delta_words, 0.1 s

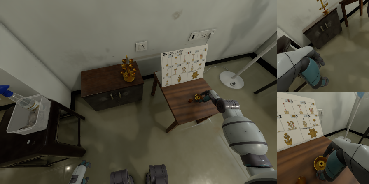R 517 771 424, -35 90 28, 63 0 78, 36, tips 22 19 153, 22 97 155, 8 54 89. L -340 878 -88, 0 100 -1, 12 -1 -99, 45, tips 21 -25 153, 30 -91 154, 6 -91 154. Base. Head -7 58. Camera 1214, 0 85 53, 100 0 0

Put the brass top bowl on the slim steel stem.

R up 4 close 15t500511499i501489499m501500496 L open 1t500500500 B500500500 E501500
